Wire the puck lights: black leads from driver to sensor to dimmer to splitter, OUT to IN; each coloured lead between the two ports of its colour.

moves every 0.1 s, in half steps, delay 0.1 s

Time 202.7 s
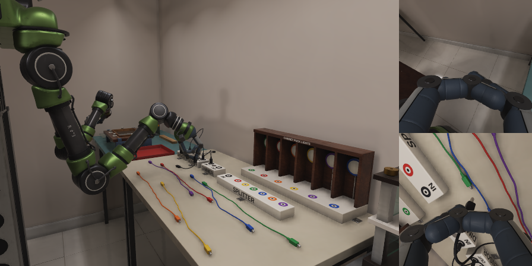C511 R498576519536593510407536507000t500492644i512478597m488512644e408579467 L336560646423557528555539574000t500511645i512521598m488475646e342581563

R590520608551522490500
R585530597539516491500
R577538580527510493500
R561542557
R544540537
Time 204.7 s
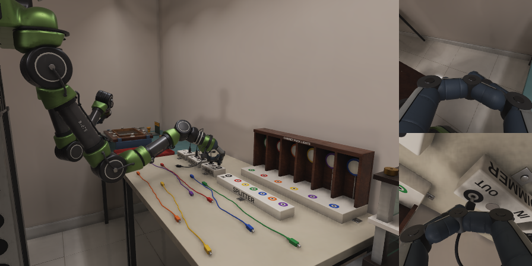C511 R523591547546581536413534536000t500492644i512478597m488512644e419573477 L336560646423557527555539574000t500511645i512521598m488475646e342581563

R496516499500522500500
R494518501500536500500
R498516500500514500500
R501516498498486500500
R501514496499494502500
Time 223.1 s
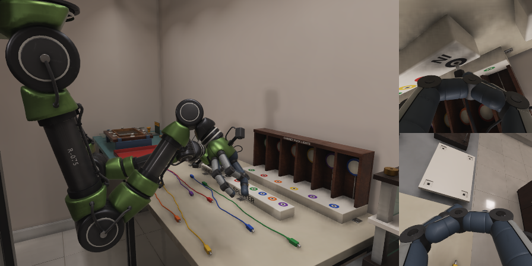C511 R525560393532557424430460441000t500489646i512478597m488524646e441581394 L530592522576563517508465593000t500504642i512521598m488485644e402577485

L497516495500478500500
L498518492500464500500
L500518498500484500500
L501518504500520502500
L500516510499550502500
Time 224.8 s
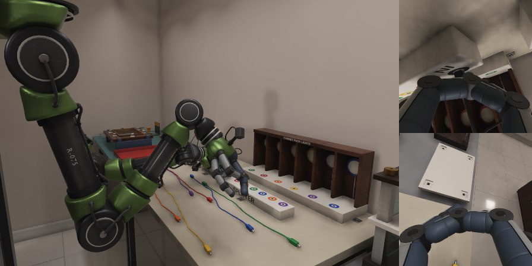C511 R525560393532557424430461441000t500489646i512478597m488524646e441581394 L530595522577562517507465593000t500504642i512521598m488485644e401578485

L500514500
L500506500
L500498500
L500496500
hold
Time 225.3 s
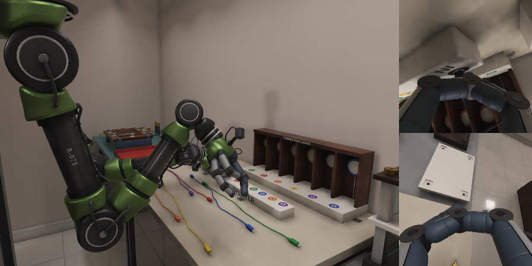C511 R525560393532557424430460441000t500489646i512478597m488524646e441581394 L530595522577562517507465593000t500504642i512521598m488485644e401578485

hold
hold
Lt500517506m500487500
Lt500528507m500488498
Lt500535508m500489497
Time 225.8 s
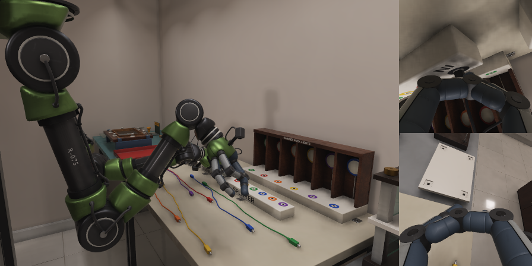C511 R525560393532557424430460441000t500489646i512478597m488524646e441581394 L530594522576562517508465593000t500509644i512521598m488482643e401578485

L498498500t500517503m500490500
Lt500492499m500497503
Lt500480497m500501504
Lt500481496m500504503
Lt500488497
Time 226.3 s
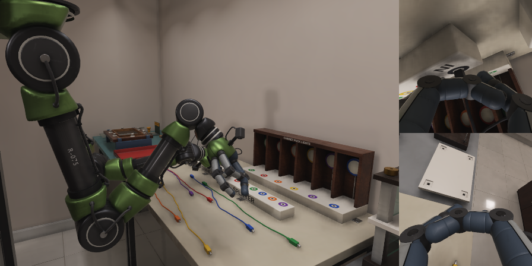C511 R525560393532557424430460441000t500489646i512478597m488524646e441581394 L530594522576562517508465593006t500520648i512521598m488473645e401578485

Lm500502501
hold
hold
L479482497t500499500
L457464494502500501500
L433444487504500507500
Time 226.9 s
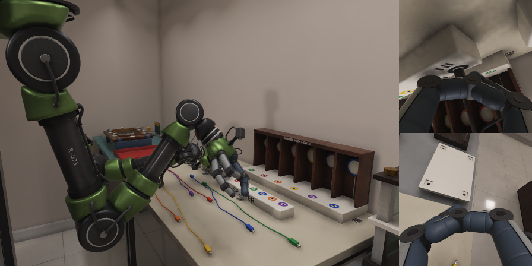C511 R525560393532557424430460441000t500489646i512478597m488524646e441581394 L528593522576562517507465593000t500511645i512521598m488475646e400578485

L422434482508502517500
L432438482514506532500
L451452483520510549500
L468464485525514560500
L476472487526516564500
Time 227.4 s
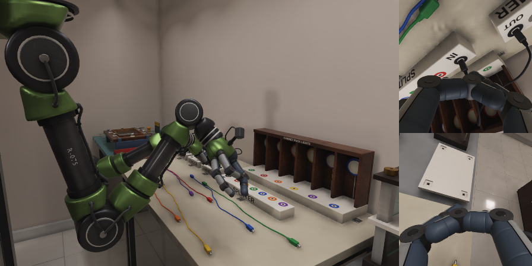C511 R525560393532557424430460441000t500489646i512478597m488524646e441581394 L515582519563575521519459589000t500511646i512521598m488475646e395579483

L478476487526518566500
L478480487526518566500
L480484484524520566500
L483490481522522565500
L489500480522524565500
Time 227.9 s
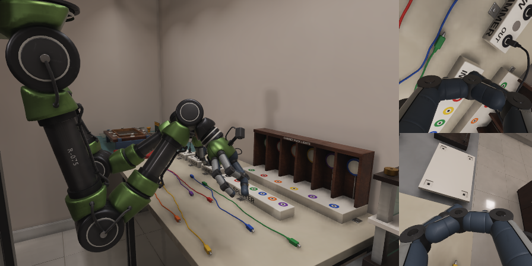C511 R525560393532557424430460441000t500489646i512478597m488524646e441581394 L510578516526592531550460577000t500511646i512521598m488475646e409575482

L495508479522524565500
L499516480520526563500
L504520481520528563500
L506522482517530562500
L508524484515530562500
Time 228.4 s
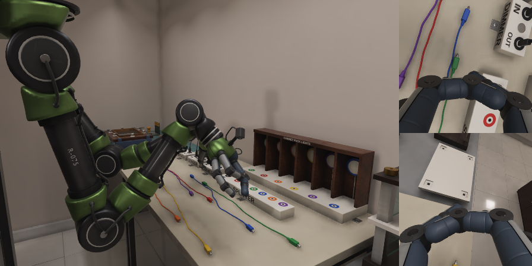C511 R525560393532557424430460441000t500489646i512478597m488524646e441581394 L509581512489589544578480560000t500511646i512521598m488475646e420568480

L509524486515530562500
L511526485513532563500
L511528487513534561500
L513530486510534559500
L511530487509532553500
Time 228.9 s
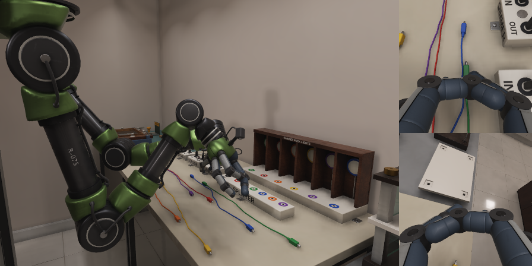C511 R525560393532557424430460441000t500489646i512478597m488524646e441581394 L511587509463572559591515539000t500511646i512521598m488475646e430561476

L511530487507528548500
L511532487506520534500
L513532486503512520500
L508524492
hold
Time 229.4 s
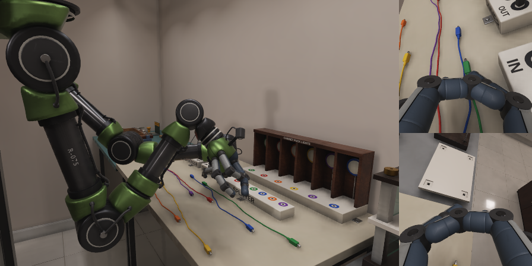C511 R525560393532557424430460441000t500489646i512478597m488524646e441581394 L514593507455557569588539526000t500511646i512521598m488475646e437555473

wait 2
L498498500
hold
L495500503
L492502508500502500500
L486508518500504500500
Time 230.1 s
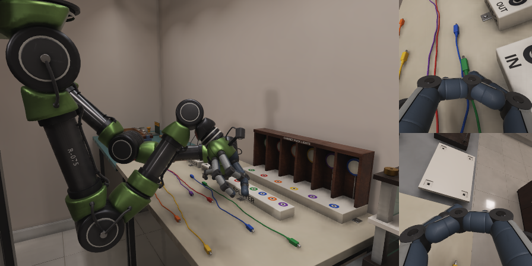C511 R525560393532557424430460441000t500489646i512478597m488524646e441581394 L514594507455557568588539526000t500511646i512521598m488475646e438554473

L479514526500506500500
L475520531500508498500
L475524533500510498500
L478528530500508500500
L483528523500506500500
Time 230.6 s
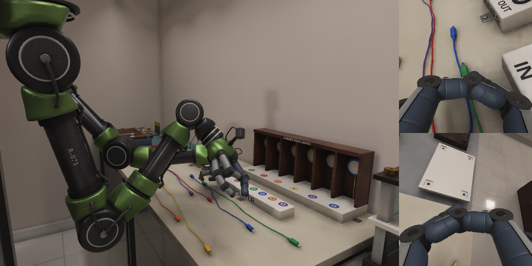C511 R525560393532557424430460441000t500489646i512478597m488524646e441581394 L510598512459557571590539521000t500511646i512521598m488475646e432560475

L487526515
L492522508
L495516505
hold
L496504501
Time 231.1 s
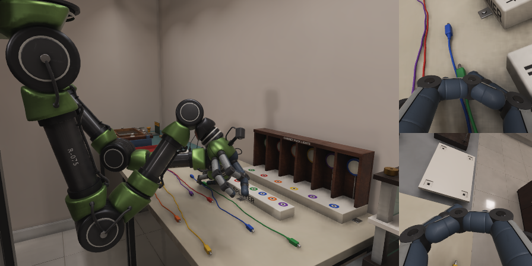C511 R525560393532557424430460441000t500489646i512478597m488524646e441581394 L509603515460557572590539519000t500510645i512521598m488475646e429562477

Lt500502501
Lt500503501
Lt500504502
Lt500503501m500508500
Lt500502501m500521494
Lt500501500m500523491
Lt500499500m500522490
Lt500482491m500521489
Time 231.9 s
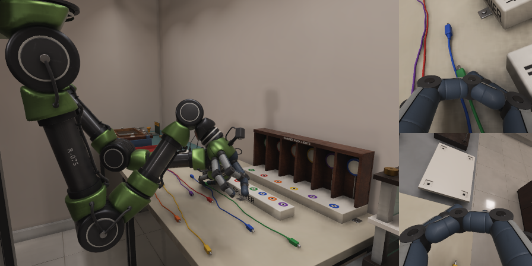C511 R525560393532557424430460441000t500489646i512478597m488524646e441581394 L509603515460557572590539519000t500510645i512521598m488488643e429562477

Lm500521488
hold
Lt500484492m500522488
hold
hold
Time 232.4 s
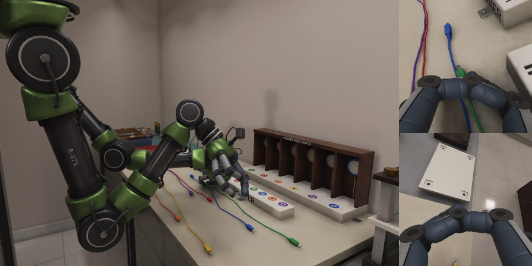C511 R525560393532557424430460441000t500489646i512478597m488524646e441581394 L509603515460557572590539519000t500508644i512521598m488488643e429562477

L496476499
L497448497499498496500
L503416489493492481500
L507402480485486465500
L513406468480480451500
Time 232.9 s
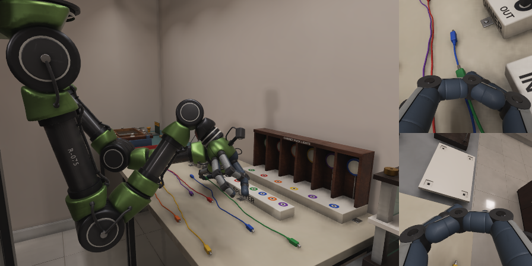C511 R525560393532557424430460441000t500489646i512478597m488524646e441581394 L509594514462561569592534520000t500508644i512521598m488488643e428563477

L515420459474476445500
L519438450471474441500
L522452445469474440500
L525466442469476440500
L527474440467476440500
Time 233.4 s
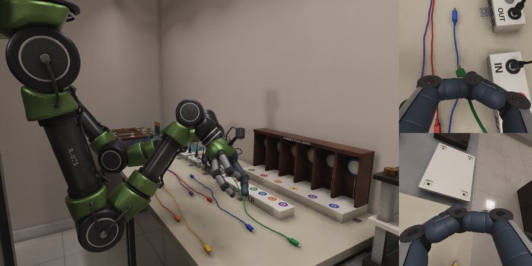C511 R525560393532557424430460441000t500489646i512478597m488524646e441581394 L514580504482585550594500534000t500508644i512521598m488488643e427564476

L527482442463478441500
L530484445462478444500
L537486448460480444500
L542490451460480444500
L551494457458482444500
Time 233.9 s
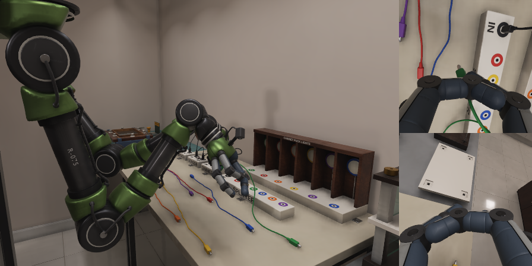C511 R525560393532557424430460441000t500489646i512478597m488524646e441581394 L522577491516596524581474552000t500508644i512521598m488488643e422567476

L559498465456482445500
L570506477454484445500
L580514489457486449500
L584530500466490461500
L580542509477494475500
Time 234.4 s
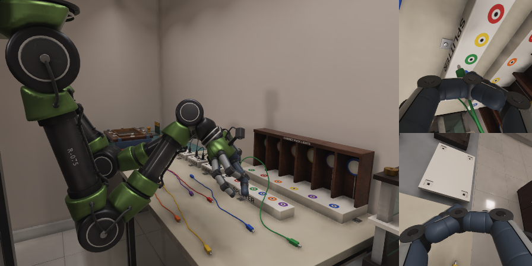C511 R525560393532557424430460441000t500489646i512478597m488524646e441581394 L538578484550586499561465571000t500508644i512521598m488488643e419569477

L565546515488498486500
L547542515
L525528510
hold
hold
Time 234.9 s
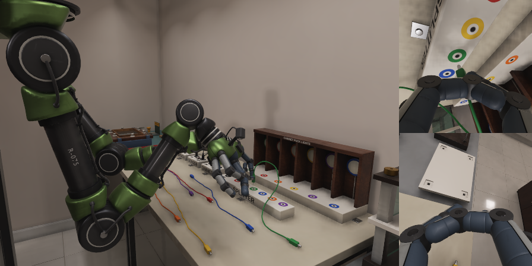C511 R525560393532557424430460441000t500489646i512478597m488524646e441581394 L550586487557582493557466575000t500508644i512521598m488488643e423567479

hold
hold
L499506502
L499512502500500498500
L499516502
L498516500499500496500
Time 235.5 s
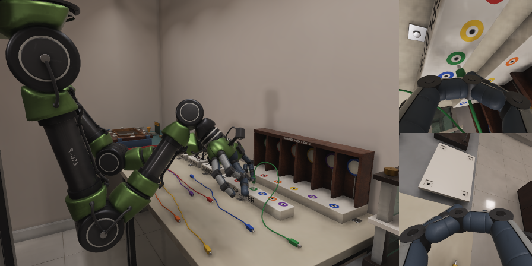C511 R525560393532557424430460441000t500489646i512478597m488524646e441581394 L550588487558581493557465575000t500508644i512521598m488488643e423567479

L498516500
L498516500
L498516500
L498516500500496500500
L495516497500476502500
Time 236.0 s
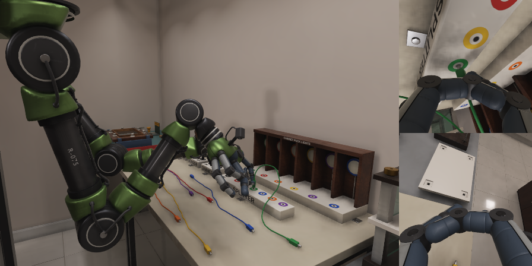C511 R525560393532557424430460441000t500489646i512478597m488524646e441581394 L550591487559580493556465575000t500508644i512521598m488488643e422567479

L495518495500462502500
L498516499500484500500
L500516502500514500500
L499514502500506502500
L496510499500484502500
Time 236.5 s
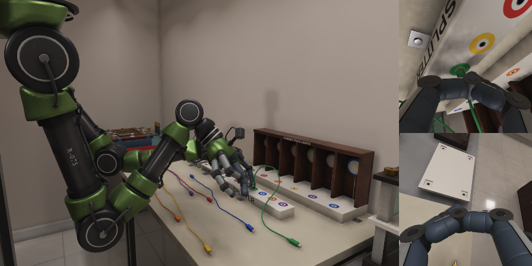C511 R525560393532557424430461441000t500489646i512478597m488524646e441581394 L550593487559580497551465579000t500508644i512521598m488488643e422567478

L498510499500494502500
L500508502500520500500
L501508504500528500500
L499508504
hold
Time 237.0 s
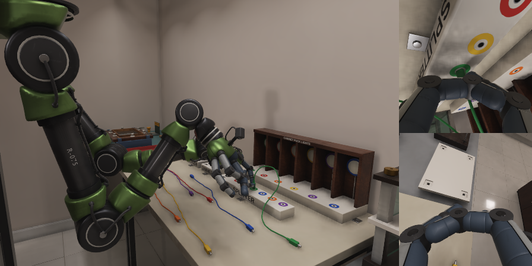C511 R525560393532557424430461441000t500489646i512478597m488524646e441581394 L550593487559580494555465576000t500508644i512521598m488488643e422567479

hold
hold
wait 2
L498512500
L498518500
hold
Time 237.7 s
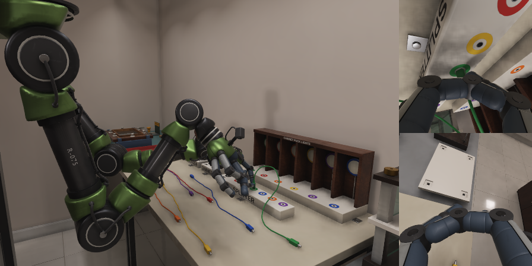C511 R525560393532557424430461441000t500489646i512478597m488524646e441581394 L550593487559580493556465575000t500508644i512521598m488488643e421568479

L498516500
L498508500
L498498500
L498496500
hold
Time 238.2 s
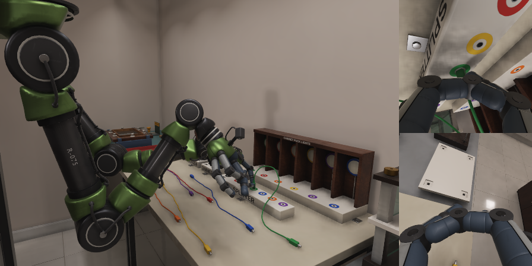C511 R525560393532557424430460441000t500489646i512478597m488524646e441581394 L550593487559580493556465575000t500508644i512521598m488488643e422568479

L498498500
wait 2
Lt500505502m500503498
Lt500516504m500489498
Lt500522505m500490497
Lt500519504m500490497
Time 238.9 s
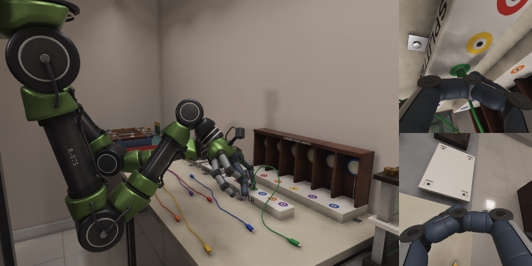C511 R525560393532557424430460441000t500489646i512478597m488524646e441581394 L550593487559581494556465575000t500516646i512521598m488484642e422568479

Lt500499500m500489502
Lt500488498m500495505
Lt500485497m500500504
Lt500490498m500502504
Lt500494499
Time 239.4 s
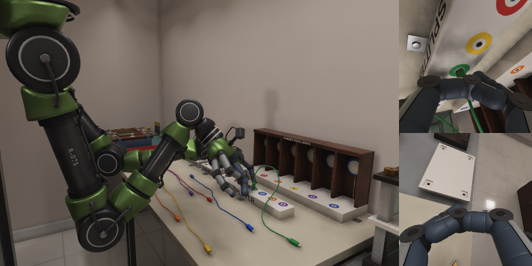C511 R525560393532557424430460441000t500489646i512478597m488524646e441581394 L550593487559581494556465575000t500515647i512521598m488474645e422568479

Lt500497499
hold
hold
R515506519 L479482507
R537516540 L456462515
R566528568498496499500 L423438523
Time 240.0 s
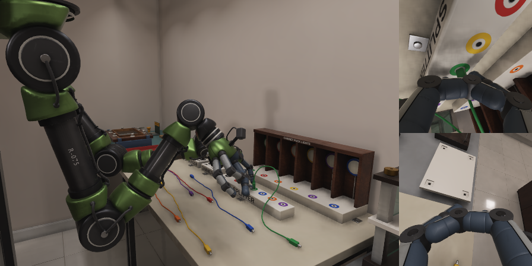C511 R526560394532557424430460441000t500489646i512478597m488524646e441581394 L548592487559581494556465575000t500511645i512521598m488475647e421568479

R586538590498494499500 L399420527502500501500
R599546603498492499500 L384414530513500511500
R602556605500490498500 L379418534526498521500
R600572597502488500500 L381432543536498530500
R592590583504486499500 L383448551540498538500
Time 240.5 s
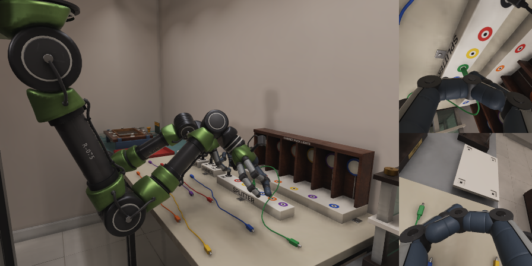C511 R545570414535555425432460439000t500489646i512478597m488524646e452577403 L527576494553585501558462572000t500511645i512521598m488475647e410574481

R573602556504488501500 L387460560541498543500
R551604531504490501500 L389470566542500547500
R529592509 L392478572541500550500
R514572499 L396482573539502552500
R505544497 L399484574536504555500
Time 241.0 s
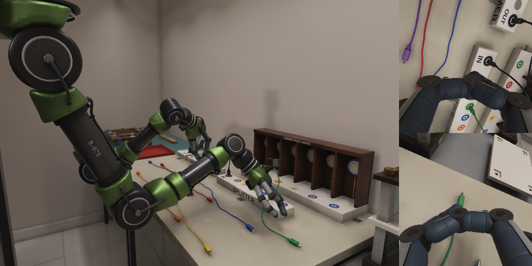C511 R559590423539557428436460434000t500489646i512478597m488524646e456575406 L503569508525593528570463561000t500511645i512521598m488475647e407575481

L401484574535506557500
L401486574531506558500
R498500499 L401486574527508559500
L399486574523510560500
L399486574519514559500
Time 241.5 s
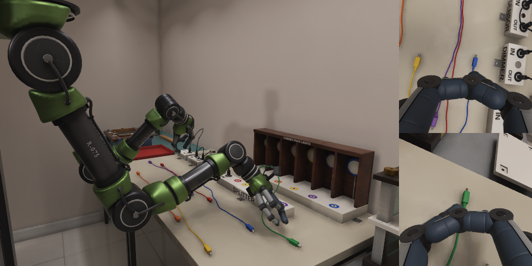C511 R559594422540557428437460433000t500489646i512478597m488524646e455575405 L481566524489587549585482550000t500511645i512521598m488475647e406576483

L395488577517516560500
L393488577514518558500
L392486580510518557500
L390486580507518554500
L386486583504520550500
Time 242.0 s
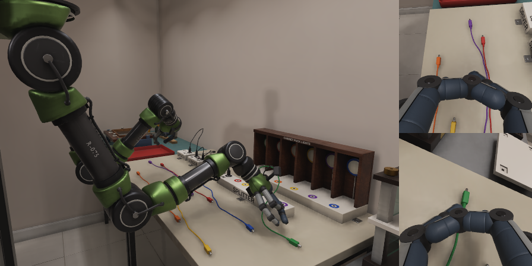C511 R559594422540557428437460433000t500489646i512478597m488524646e455575405 L458563541462570560591516539000t500511645i512521598m488475647e400578486

R498498500 L383486584503520545500
L389486578502516533500
L402486569501510520500
L421488556
L442490541
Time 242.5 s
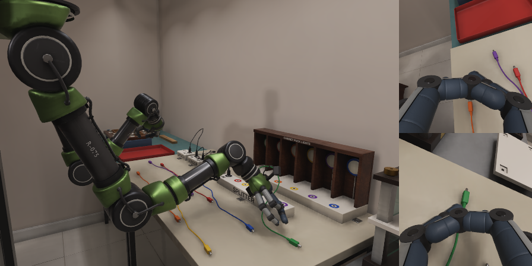C511 R559594423540557428437460433000t500489646i512478597m488524646e455575405 L435560558453558566588538529000t500511645i512521598m488475647e390580489

L465494525500500502500
hold
hold
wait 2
R502502493
R507506486
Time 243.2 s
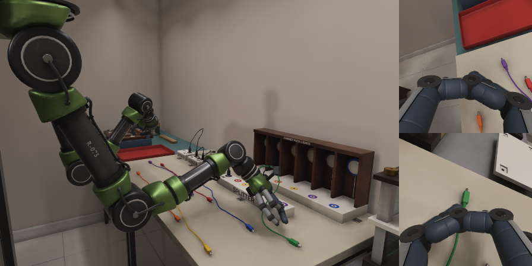C511 R559594423540557428437460433000t500489646i512478597m488524646e455575405 L429560562452558566587540529000t500511645i512521598m488475647e387581490

R513512476500498500500
R517516469
R521522466500498498500
R519526467500498498500
R516528473 L498500499
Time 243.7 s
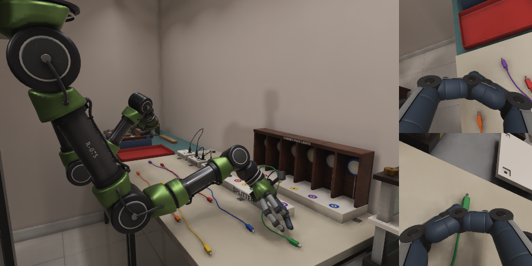C511 R562597418540557429437460433000t500489646i512478597m488524646e456576403 L429560562452558566587540529000t500511645i512521598m488475647e387581490

R509528479
R505524488
R502520493
hold
hold
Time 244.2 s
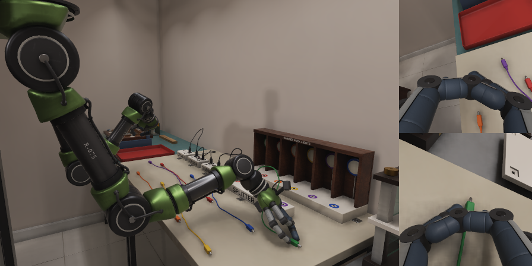C511 R565603414541557429438461432000t500489646i512478597m488524646e455576401 L429560562452558566587540529000t500511645i512521598m488475647e387581490

hold
Rm500490500
Rm500478493
Rm500477491
Rt500501500m500478489
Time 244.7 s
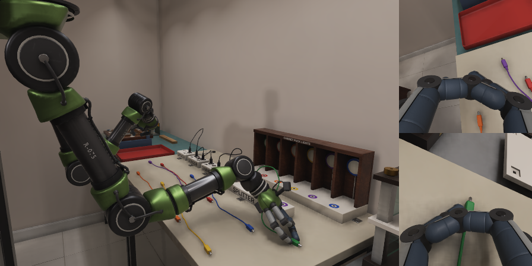C511 R565603414542557429438461432000t500490645i512478597m488513644e455576401 L429560562452558566587540529000t500511645i512521598m488475647e387581490

Rt500518490m500479488
Rm500479488
Rt500518491
Rt500516492m500478487
Rt500515493
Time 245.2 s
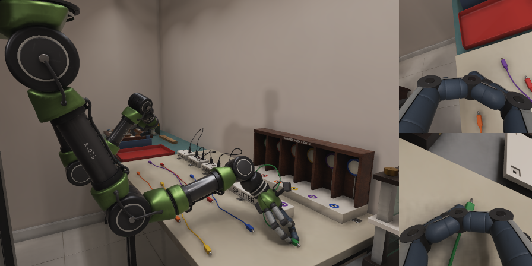C511 R565603414541557429438461432000t500492644i512478597m488512643e455576401 L429560562452558566587540529000t500511645i512521598m488475647e387581490

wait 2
R496476507
R494446516502500500500
R492406535511506495500
R488380552521512493500
R484370570530518489500
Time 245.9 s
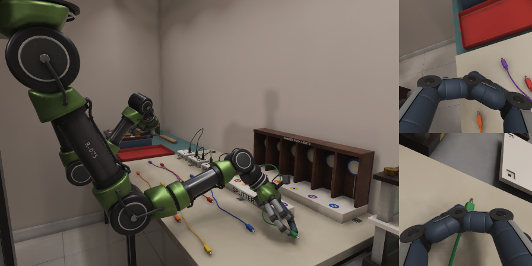C511 R564596417541558430437462432000t500492644i512478597m488512643e456576403 L429560562452558566587540529000t500511645i512521598m488475647e387581490

R481372581538522487500
R477382592544524487500
R475392599548524486500
R474404605551524488500
R478416610552524487500
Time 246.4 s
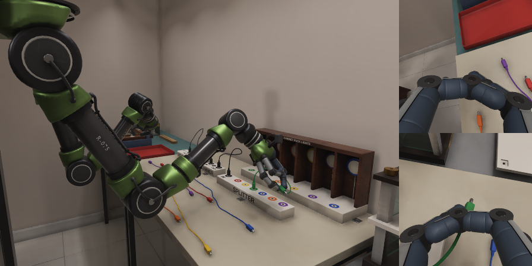C511 R560571434537573442425487436000t500492644i512478597m488512643e464570412 L429560562452558566587540529000t500511645i512521598m488475647e387581490

R481428616555524489500
R484442621555522491500
R489454624558520494500
R493466625559520496500
R498478628561518497500
